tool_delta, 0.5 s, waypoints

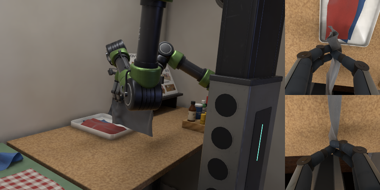R 55 244 1034, 1 100 1, 57 -1 82, 0, tips 0 -3 141, 12 3 143, -12 6 145. L -88 244 1133, -10 99 4, 56 2 83, 0, tips 0 6 142, 12 -6 145, -12 -7 145. Base. Camera 1226, 1 19 98, 100 -6 0

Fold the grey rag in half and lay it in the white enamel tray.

R550536499499501501501t500511494i500493497m500487494 L551537504500501501500t500487493i500512495m500512495 B500500500
